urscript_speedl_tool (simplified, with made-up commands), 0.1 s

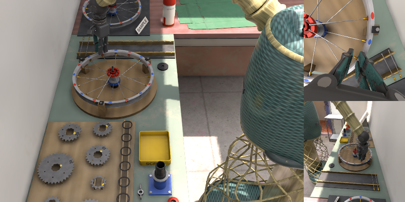R -249 1002 1332, -5 100 -5, -67 1 74, 17. Base. Camera 1130, 0 72 70, 100 0 0

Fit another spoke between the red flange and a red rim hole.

speedl(in_tool([-0.042, 0.195, 0.037, 0.08, -0.09, -1.01]), a=5)
rq_move(216)
set_base([0.000, 0.000, 0.00])
